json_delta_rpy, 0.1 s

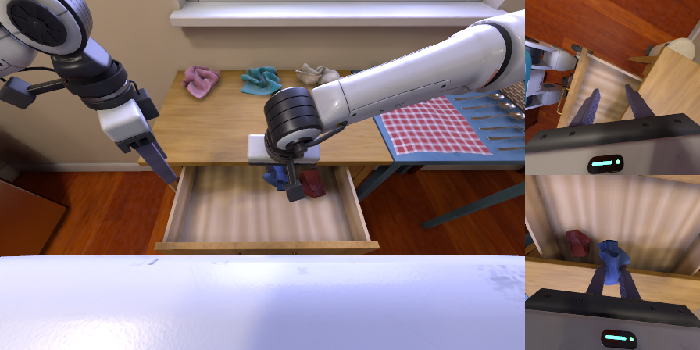R 409 -39 871, 35 -1 -94, 2 100 0, 27. L 366 214 945, -3 -1 -100, 83 56 -3, 61. Base. Head 0 58. Camera 139 0 1272, 53 0 -85, 0 -100 0

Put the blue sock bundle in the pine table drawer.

{"right": {"position": {"x": -2.5, "y": 0.5, "z": -7.9}, "rotation": {"roll": -0.1, "pitch": 0.1, "yaw": 0.1}}}
